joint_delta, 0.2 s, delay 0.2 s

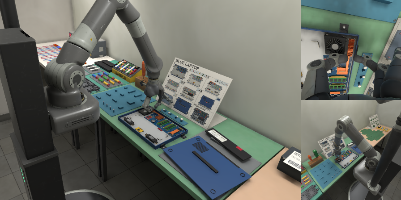R joints -20 41 -16 114 21 27 -31, 568 60 29, 9 1 -100, 99 12 9, 14, tips 0 -19 158, 30 124 158, 0 18 161, -30 120 161. Torso joints 785. Base. Camera -224 -868 737, 56 68 -47, 79 -61 5

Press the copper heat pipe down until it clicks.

R636487617510463446299499t500500500i500501500m500500500r500504497
